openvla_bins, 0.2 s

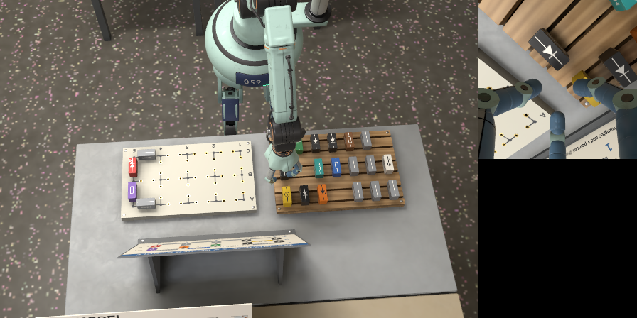R 121 38 1781, 0 46 89, 35 83 -43, 39, tips 0 -27 147, 24 14 147, -24 14 146. Base. Camera 2478, -1 -46 -89

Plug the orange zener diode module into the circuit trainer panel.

170 137 123 128 142 157 71 128 128 128 128 128 128 128 128 128 128 128 128
